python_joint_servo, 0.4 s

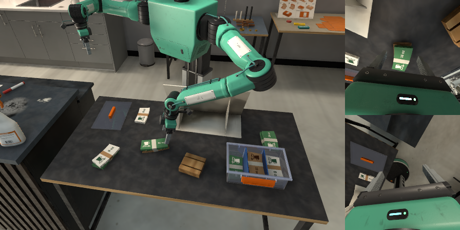R joints 92 84 -81 125 -84 99 -115, 423 -420 323, 0 -1 -100, -39 -92 1, 110. L joints 86 56 -117 118 67 -53 27, 495 248 75, 16 -15 -98, 67 74 0, 86. Torso joints 789. Base. Camera 1097 824 893, -58 -51 -64, -64 77 -2
right.servo_j([1.600, 1.461, -1.410, 2.180, -1.468, 1.730, -2.013])
right.gripper.move(0.110)
left.servo_j([1.506, 0.985, -2.047, 2.054, 1.162, -0.925, 0.467])
left.gripper.move(0.086)
torso.move(0.789)
base.move(0.000, 0.000, 0.000)

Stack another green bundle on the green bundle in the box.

right.servo_j([1.600, 1.459, -1.410, 2.179, -1.468, 1.731, -2.013])
left.servo_j([1.456, 0.957, -2.051, 2.000, 1.136, -0.885, 0.456])
